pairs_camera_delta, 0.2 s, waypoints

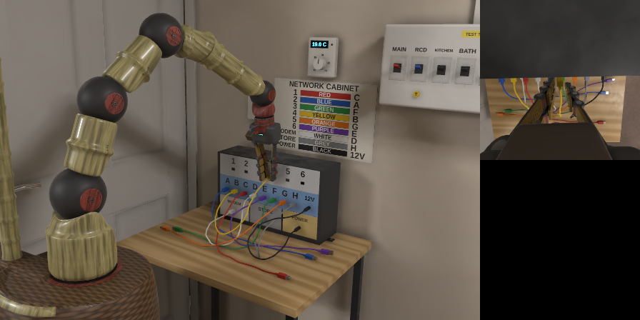R 95 47 1638, 9 92 39, 82 15 -55, 23. Camera 678, 1 -97 -25

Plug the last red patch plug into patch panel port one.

position x=-1 y=-11 z=-9 rotation rx=-0.1 ry=+1.4 rz=+0.4
